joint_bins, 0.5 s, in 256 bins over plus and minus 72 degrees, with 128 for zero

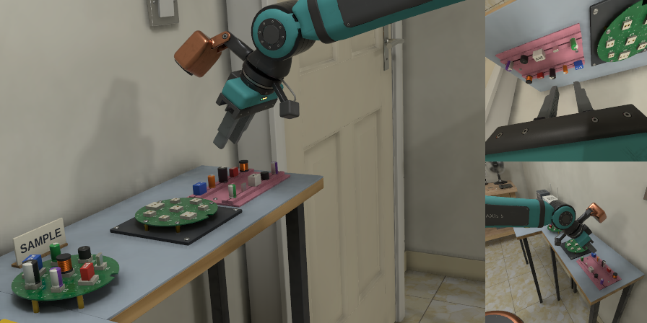R joints 6 -11 115 -4 40 6, 666 -74 106, 58 -11 -81, 18 98 0, 30. Camera 151 875 342, 44 -86 -25, -89 -44 -7

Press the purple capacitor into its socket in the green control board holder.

135 126 131 136 125 115 62
